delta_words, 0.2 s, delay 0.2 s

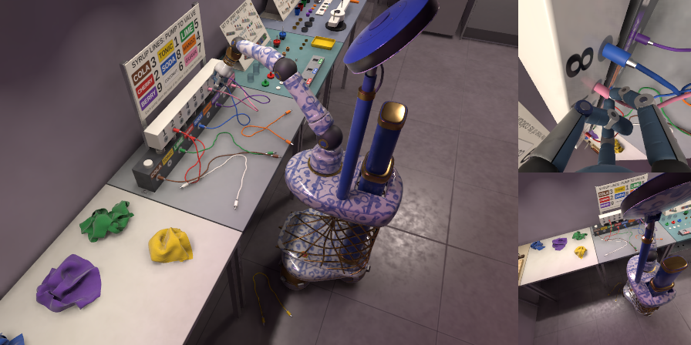R -243 1114 1587, -55 83 -12, 71 38 -60, 23, tips 0 28 103, 10 11 147, -8 13 146. Base. Camera 2169, -1 74 67, 100 1 0

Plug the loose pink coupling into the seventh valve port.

R right 13 down 7 near 9 tipleft 1 close 23t500500499i485490491m511488492 B500500500
